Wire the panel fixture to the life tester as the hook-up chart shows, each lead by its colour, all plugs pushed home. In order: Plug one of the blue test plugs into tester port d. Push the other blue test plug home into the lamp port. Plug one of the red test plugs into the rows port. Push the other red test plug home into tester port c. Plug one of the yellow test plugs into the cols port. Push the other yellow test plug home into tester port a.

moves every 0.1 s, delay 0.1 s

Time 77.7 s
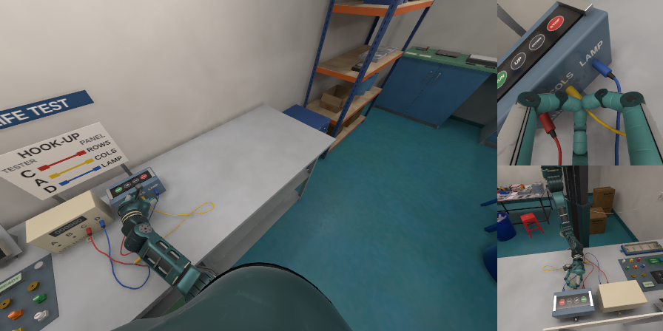C548 R390663346474565571569564467004t500491635i510506637m491505637e472647264

R502500498t500489502i508504500m492505500
Rt500492501
Rt500498500
Ri501500500m499500500
hold
R500499499
R502495497
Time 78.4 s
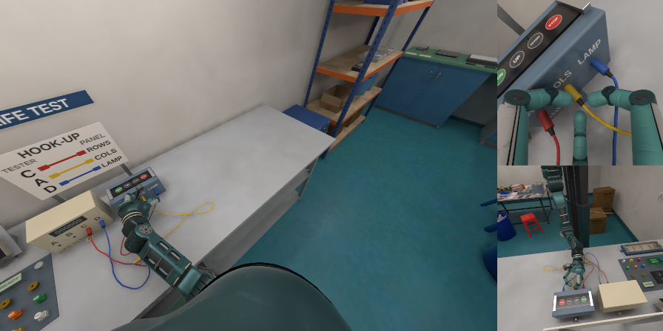C548 R390663346474565571569564467023t500480637i517510637m483510637e473647264

R504490493499500500500
R506482488
R507478486501500501500
R506484487504500504500
R504493490507499508500
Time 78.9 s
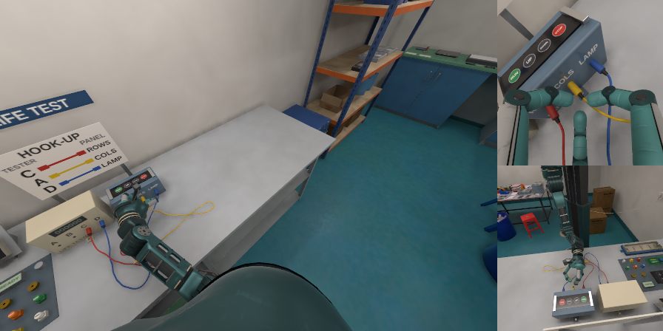C548 R393655340472563572568566468022t500480637i517510637m483510637e476649261

R505497491510497511500
R505497490510494512500
R505498487508490512500
R504500486506487511500
R506501486505485509500
